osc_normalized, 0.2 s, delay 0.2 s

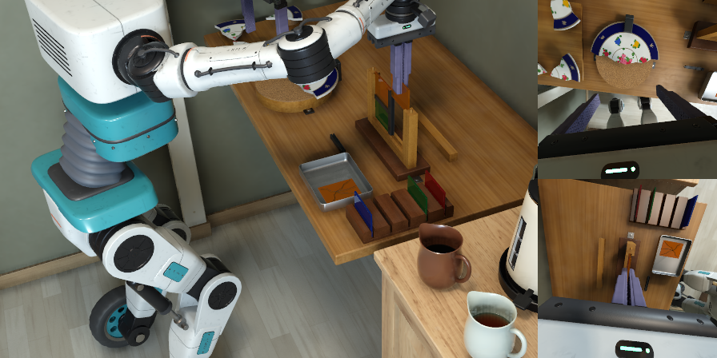R 510 -410 194, 0 0 -100, -96 27 0, 3. L 434 -21 183, 0 0 -100, 0 -100 0, 128. Base. Camera -470 -1482 1131, 40 67 -63, 82 -57 -9

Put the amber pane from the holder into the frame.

[-0.001, -0.002, -0.151, 0.000, 0.000, 0.000, 1.00, 0.000, 0.000, 0.000, 0.000, 0.000, 0.000, -1.00, 0.000, 0.000, 0.000]
